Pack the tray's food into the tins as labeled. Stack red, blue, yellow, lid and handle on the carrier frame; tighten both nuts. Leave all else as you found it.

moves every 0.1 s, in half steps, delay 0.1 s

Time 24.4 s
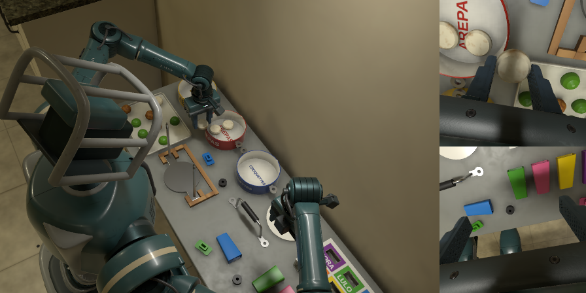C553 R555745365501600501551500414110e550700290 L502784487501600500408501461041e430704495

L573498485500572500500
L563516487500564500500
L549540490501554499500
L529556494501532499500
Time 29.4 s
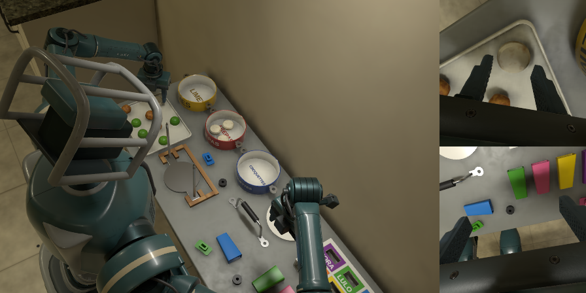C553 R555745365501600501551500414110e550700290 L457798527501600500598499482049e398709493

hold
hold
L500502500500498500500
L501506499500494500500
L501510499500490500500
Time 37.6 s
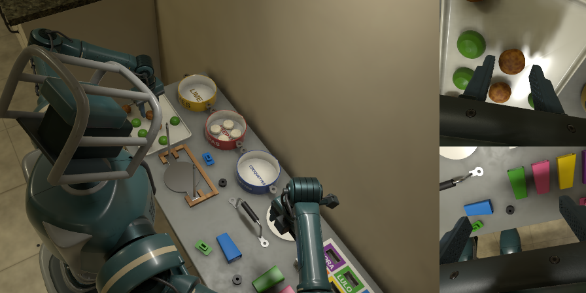C553 R555745365501600501551500414110e550699290 L453796509501600500579499561044e388707489

L500510500
L500510500
L500512500
L500512500
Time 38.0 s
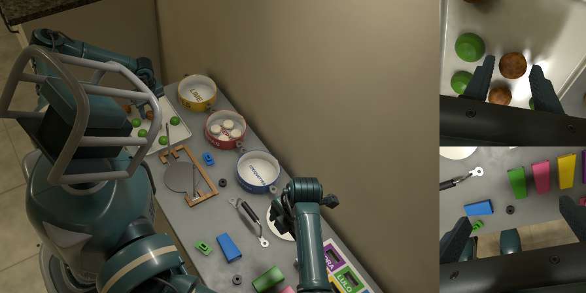C553 R555745365501600501551500414110e550699290 L453798509501600500579499561044e389707490

L500512500
L501510501
L501510501
L500506500
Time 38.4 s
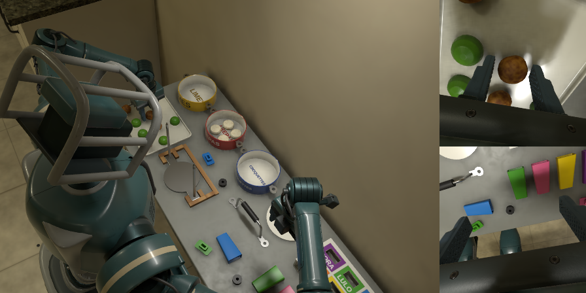C553 R555745365501600501551500414110e550699290 L453801509501600500579499561044e390708490

hold
hold
L500500500500500500497
L500500500500500500496
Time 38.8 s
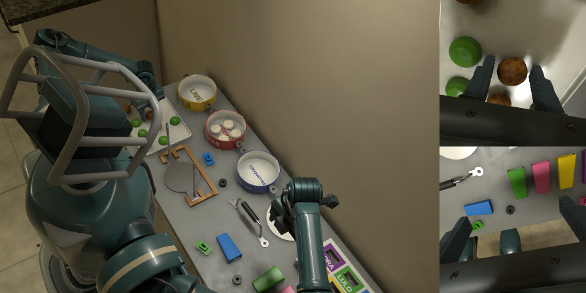C553 R555745365501600501551500414110e550699290 L453802509501600500579499561044e390708490

hold
L500500500500500500497
hold
L500500500500500500497
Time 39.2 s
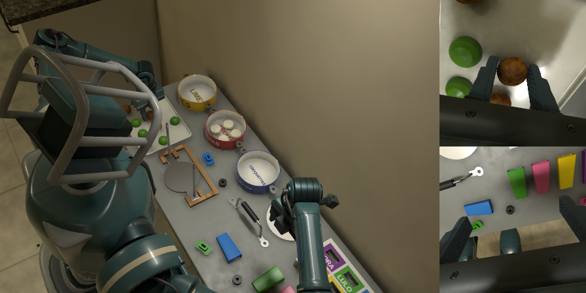C553 R555745365501600501551500414110e550699290 L453802509501600500579499561037e390708490

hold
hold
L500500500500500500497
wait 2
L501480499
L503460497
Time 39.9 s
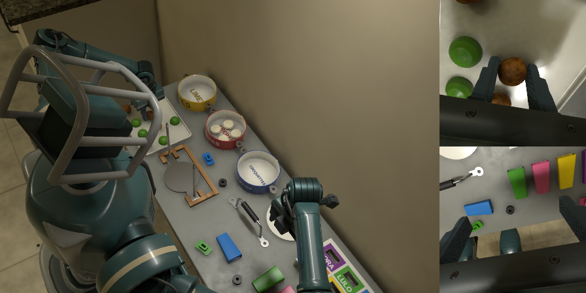C553 R555745365501600501551500414110e550699290 L453802509501600500579499561033e390708490

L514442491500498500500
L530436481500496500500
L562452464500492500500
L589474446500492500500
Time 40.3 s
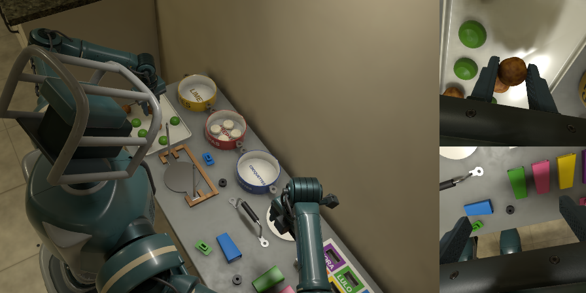C553 R555745365501600501551500414110e550699290 L456791507501600500578499562034e388707489

L607488435499490501496
Re499500499 L611490434499490501508e609492526
L611492431500488500500e613488518
L613490432501488499508
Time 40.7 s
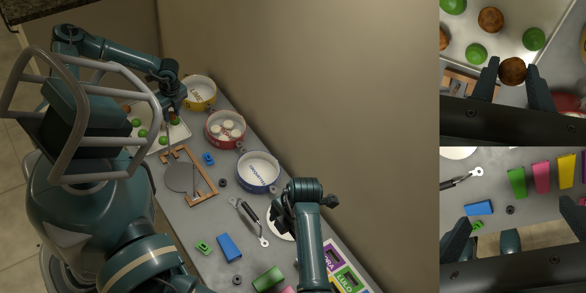C553 R555745365501600500551500414110e550699290 L477787494500600500574500567033e406706495

L611490431500488500500
L611492431500488500508
L613492432499488499500
L613494432499488499500e616502470
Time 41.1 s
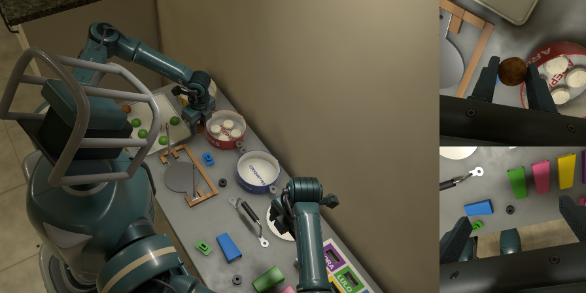C553 R555745365501600500551500414110e550699290 L501785479500600500568500574033e431705495

L614492431500488497500e618500459
L613492432501490499500e614504449
L611494431500490500500e607508441
L611494431500490500500
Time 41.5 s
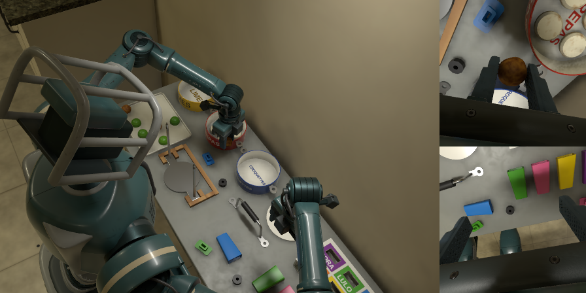C553 R555745365501600500551500414110e550699290 L525783465500600500561500579033e456705487

L611494434500490497500
L607500435500490497500
L585518448501492499500
L560538463501494499500
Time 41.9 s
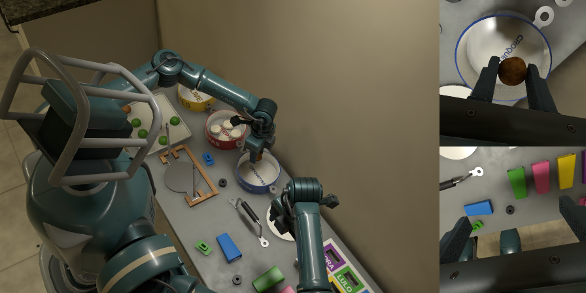C553 R555745365501600500551500414110e550699290 L548783450500600499555501584033e477709470

L530558484
L511564497
L501556501
L500540500
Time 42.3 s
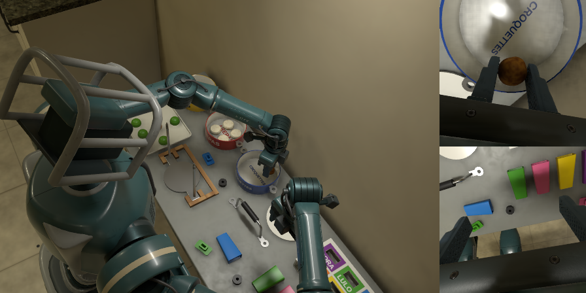C553 R555745365501600500551500414110e550699290 L556793445500600500552500585033e485716458

L499526501
L499518501
hold
hold
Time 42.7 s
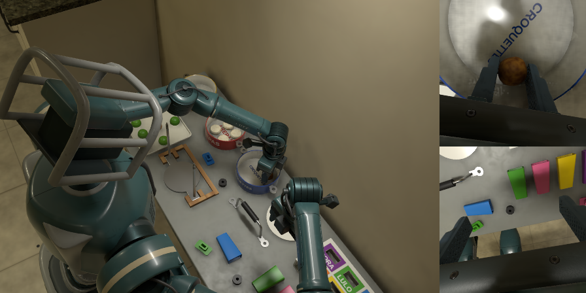C553 R555745365501600501551500414110e550699290 L556800445501600500552500585033e485720457

hold
L500500500500500500510
hold
hold
hold
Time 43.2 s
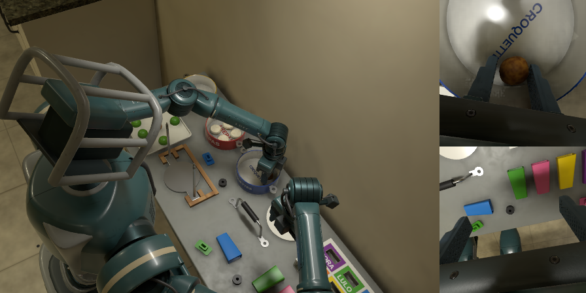C553 R555745365501600501551500414110e550699290 L556800445501600500552500585043e485721457

L500488500
L500470500
L497446503500504500500
L489426506500512500500
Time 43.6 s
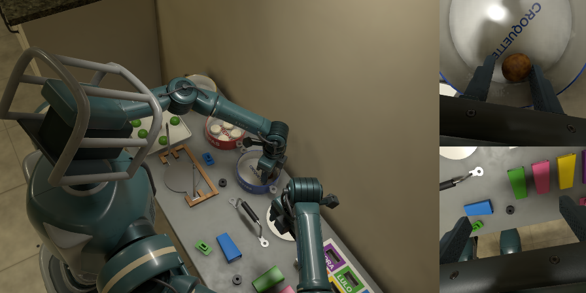C553 R555745365501600501551500414110e550699290 L556797445501600500552500585043e485719458

L466430520500522500505
L432458536499532501500
L406484550499540501500
L390498559500546500500
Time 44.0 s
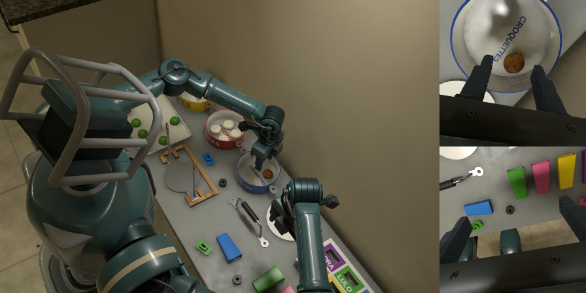C553 R555745365501600501551500414110e550699290 L549784449501600500565499576048e478710469

L381504563501552501500
L380504564500554503500
L380504564499556501500e387486562
Re500498500 L379506566500556500500e382486550
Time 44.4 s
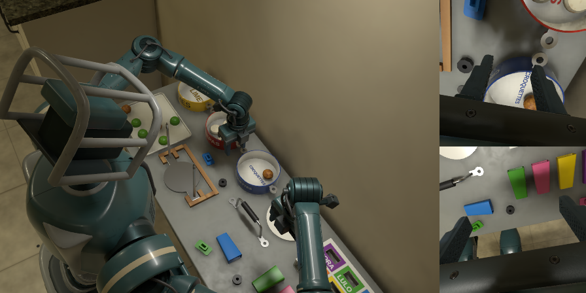C553 R555745365501600501551500414110e550699290 L525784462501600500587499549048e457706486

L381506563500556500500
L379508563500556503500
L380506564500556503500
L380508564501554501500
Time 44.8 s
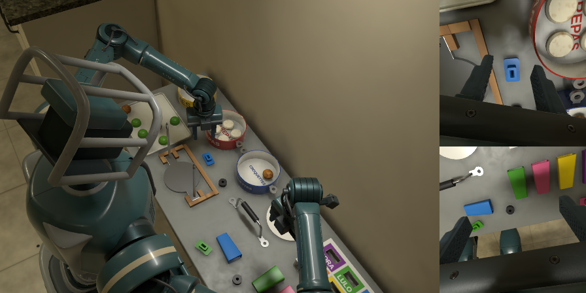C553 R555745365501600501551500414110e550698290 L500785476501600500600499510048e431705495

L381508563501552501500
L381508563500550500500
L392514556499546501500
L413524545500538503500
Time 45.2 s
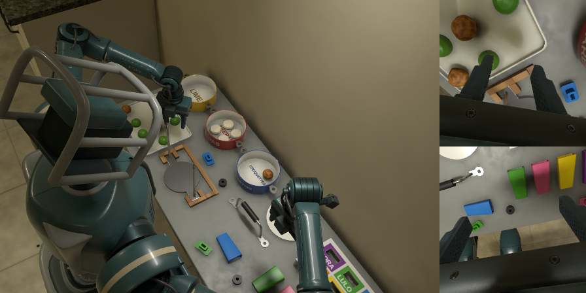C553 R555745365501600501551500414110e550698290 L474787489501600500596499472048e403706494

L443532530501528501500
L471534517
L488526508500506500500
L497514503
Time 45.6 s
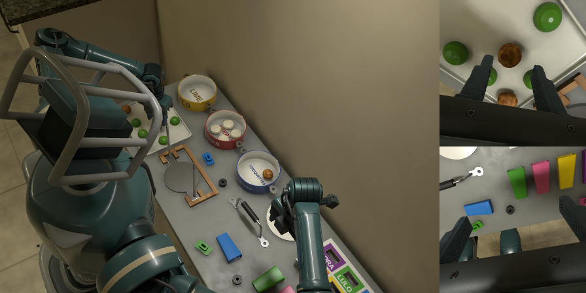C553 R555745365501600501551500414110e550698290 L461793496501600500588499453048e391708491

L500504500
hold
hold
L500502500
L500506500
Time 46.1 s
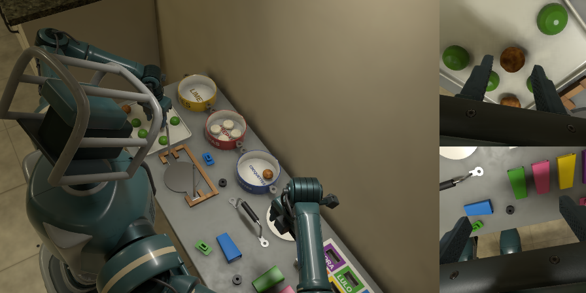C553 R555745365501600501551500414110e550698290 L460795497501600500588499452048e392708491

L500510500
L500512500
L500512500
L500512500
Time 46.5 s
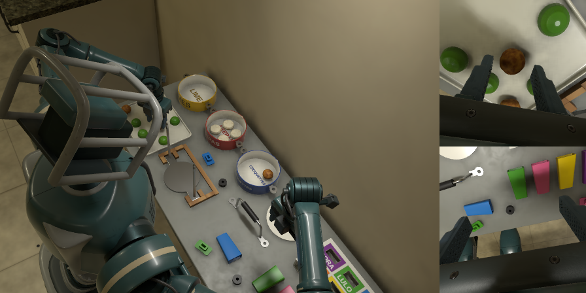C553 R555745365501600501551500414110e550698290 L460796497501600500588499452048e392708491

L500512500
L500512500
L500510500
L500510500
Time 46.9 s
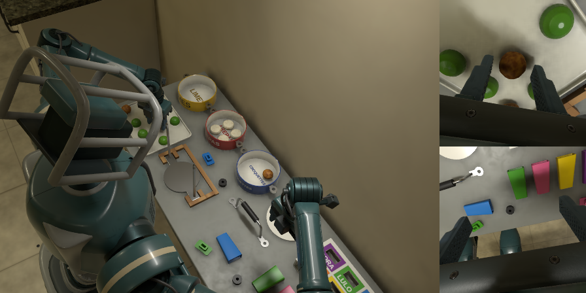C553 R555745365501600501551500414110e550698290 L460799497501600500588499452048e393709491

L500510500
L500512500
L500510500
hold
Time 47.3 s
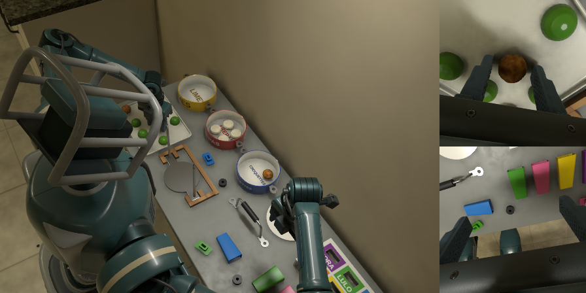C553 R555745365501600501551500414110e550698290 L460801497501600500588499452048e394709492

hold
L500498500500500500497
L500500500500500500496
hold
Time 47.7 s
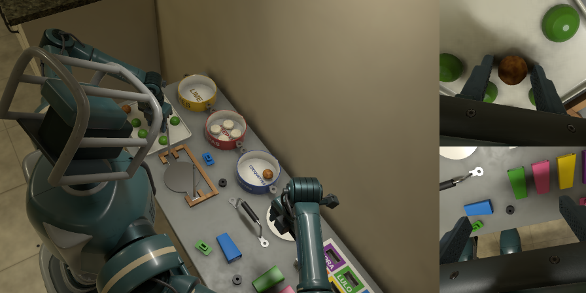C553 R555745365501600501551500414110e550698290 L460802497501600500588500452045e395709492

L500500500500500500497
hold
L500500500500500500497
L500500500
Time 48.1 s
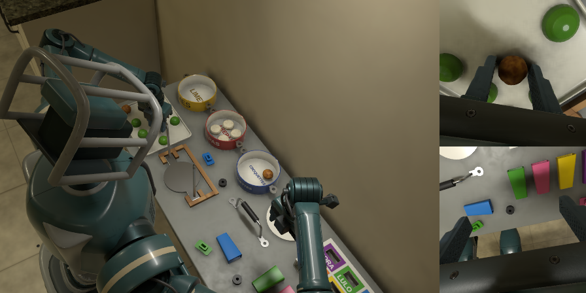C553 R555745365501600501551500414110e550698290 L460802497501600500588500452041e395709492

L500500500500500500497
hold
L500500500500500500497
hold
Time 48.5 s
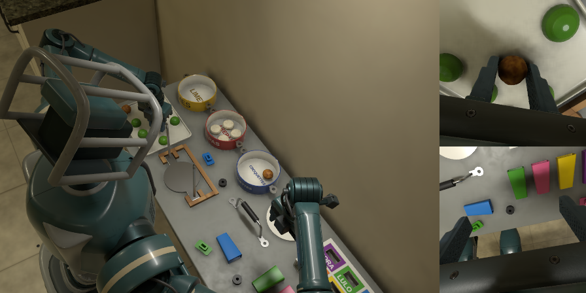C553 R555745365501600501551500414110e550698290 L460802497501600500588500452035e395709492

hold
hold
L500500500500500500497
L500500500500500500496
L500500500500500500508
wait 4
L501480499
